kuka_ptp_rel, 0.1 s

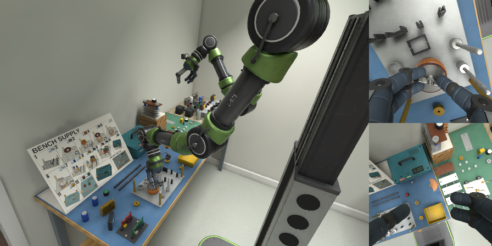R joints 17 12 128 47 -110 110, 532 -269 1244, 37 -4 -93, -27 -96 -6, 52, tips 0 -36 132, 12 34 133, -12 34 133. L joints -19 17 57 -5 -112 -8, 457 101 862, 0 0 -100, -89 45 -1, 15, tips 0 17 146, 12 -15 146, -12 -16 146. Torso joints 828. Base. Camera 67 709 1556, 36 -81 -46, -89 -44 9

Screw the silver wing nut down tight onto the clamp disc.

R: GRIP(52.8)
L: PTP_REL {A1 -1.22, A2 -1.44, A3 2.00, A4 -5.02, A5 2.55, A6 -8.54}
L: GRIP(15.0)
